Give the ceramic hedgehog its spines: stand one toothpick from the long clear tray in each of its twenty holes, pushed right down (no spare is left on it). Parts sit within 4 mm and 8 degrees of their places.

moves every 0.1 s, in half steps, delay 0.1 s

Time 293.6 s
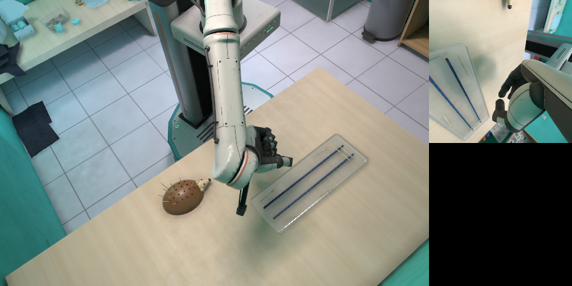C556 R529721378579555527444548567000t524553654i526581657m509561606r486557594l470555585e493622436

R540500509484470517500
R538502509484470517500
R530500507485478513500
hold
R501496503
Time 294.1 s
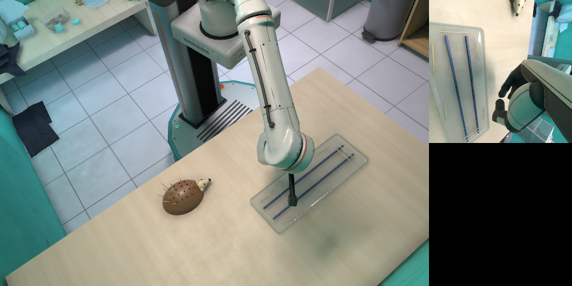C556 R538723380561570537422546543000t524553654i526581657m509561606r486557594l470555585e504618440

R498498504500500500500
hold
R509500504497494503500
R523502506489482510500
R537502510483474514500
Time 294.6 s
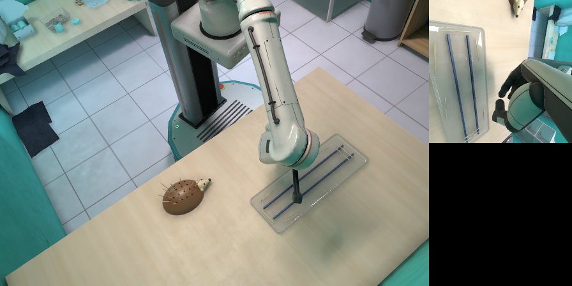C556 R539723381560571537421546540000t524553654i526581657m509561606r486557594l470555585e505617441

R542502513478472514500
R540502514476472513500
R538502513477472512500
R536504512477472512500
R538504513477472512500
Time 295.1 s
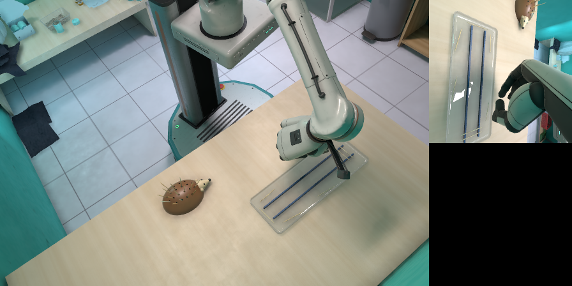C556 R548725383541584535409540509000t524553654i526581657m509561606r486557594l470555585e515611449

R538506513478474510500
R538506513476472509500
R537506515474472508500
R536506517475472506500
R535508516473472505500
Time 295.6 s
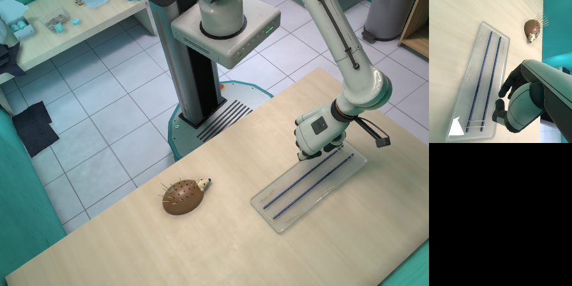C556 R557728386524594525408530476000t524553654i526581657m509561606r486557594l470555585e523605459

R534510513474474504500
R535510514475474502500
R533514515475472502500
R531518514475472502500
R529524513478476501500
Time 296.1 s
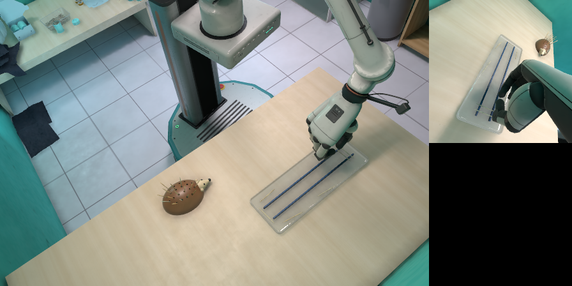C556 R567731388517598507417518447000t524553654i526581657m509561606r486557594l470555585e527599468

R523522513482482501500
hold
hold
hold
hold
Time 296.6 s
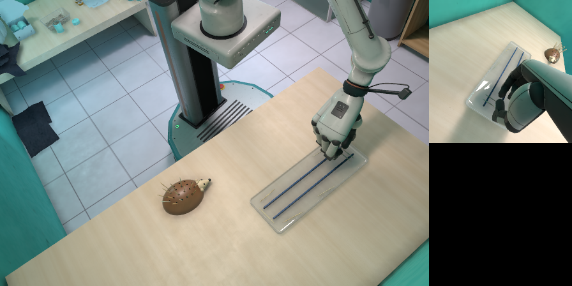C556 R571736390515599497425510434000t524553654i526581657m509561606r486557594l470555585e530599472

hold
hold
R496498500
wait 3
R497502501
R497506501
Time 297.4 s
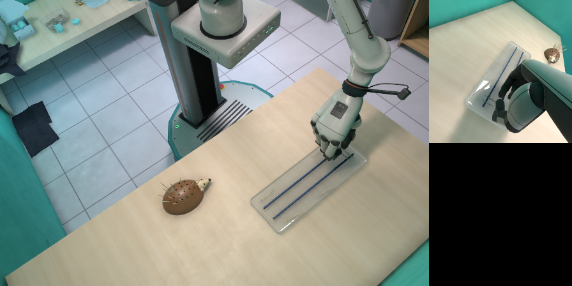C556 R571736390515599498425510434000t524553654i526581657m509561606r486557594l470555585e529599472

R497510503
R497510503500498500500
R497508503
R497508503
R497510503
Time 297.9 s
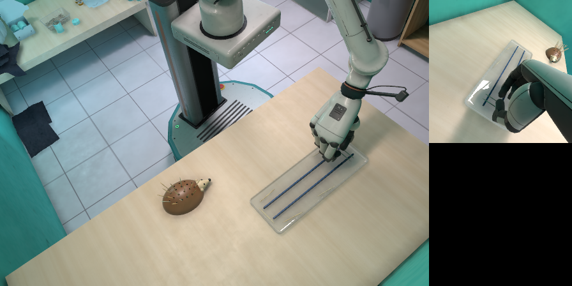C556 R571738390515599498426510434000t524553654i526581657m509561606r486557594l470555585e530600471

R498508504
R499504502
R499502502
R497502501
R497502501
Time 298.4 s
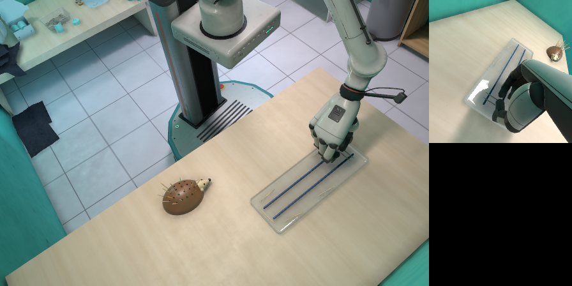C556 R570740390515599498426510434000t524553654i526581657m509561606r486557594l470555585e531601470

R498502499
R499498502t500499501
R499498502
hold
hold
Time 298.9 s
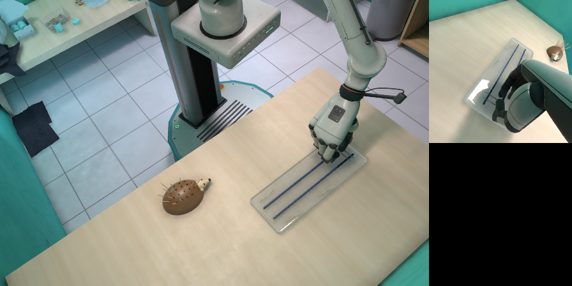C556 R570741390515599498426510434000t524553654i526581657m509561606r486557594l470555585e531601470

hold
hold
Rt500500501i500499500
Rt500504501i500495500
Rt500504500
Rt500504500i500495500
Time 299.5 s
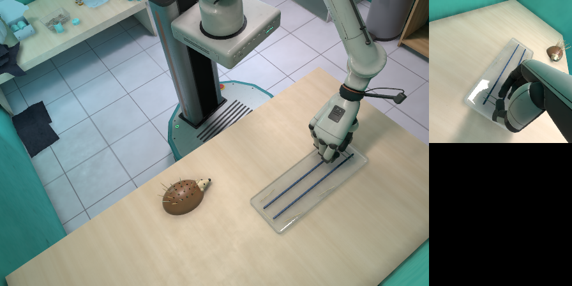C556 R570741390515599498426510434000t524554655i526580657m509561606r486557594l470555585e531601470

Rt500500499i500499499
Rt501505498i501494497m500501498r500500498l500501498
Rt501503499i501496498m500500497r500501496l501501497
Rt501503498i501496498m500500496r500500496
R498496499t500502499i500498499r500501497l501500498
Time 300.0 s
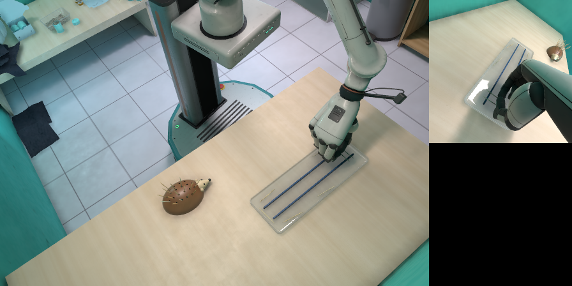C556 R570741390515599498426510434000t525559654i527575656m509562604r486557592l470556583e531601470

R500490500i500498499l500500499
R501482498m500500499
R503478495
R507476490t500503499i500497499
R508476488m500500499r499500499l500500499
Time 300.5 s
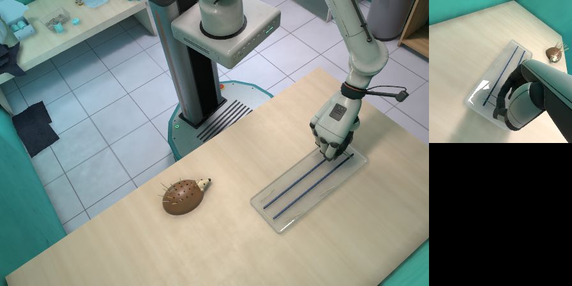C556 R571738390515599498426510434000t525558654i527575656m509562601r486558590l470556581e530600471

R505484494t501504498i501496498m500500498
R501494498t501505498i501495498r500500498
Rt501506497i501495497l501501499
Rm499500499
R496496500501502498500t500503499i500497499
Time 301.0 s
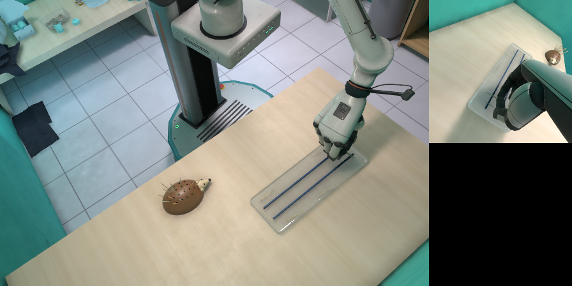C556 R572735388515599498426510434000t525558654i527574656m510562599r486558588l469556580e530599471

R482484496507512499500m500500501r500500501
R468470492515522500500l500499501
R463468490521528498500t501504498i501497498
R460476491523530497500t500505498i501496498
R458482490523530497500i501495497m499500500l501500500
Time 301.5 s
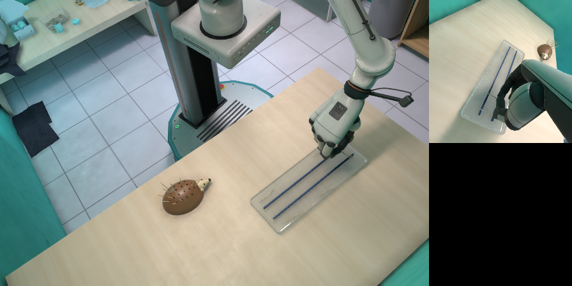C556 R567730387516599505417516447000t525558654i527574657m509562599r486558589l470556580e527599469

R457482489523530497500t500504498i500497498r499500499
R457484489523530497500
R458486490521528497500r499500500
R458486492522528495500i501496498r500500501
R455486493523530493500t501505498i501495498
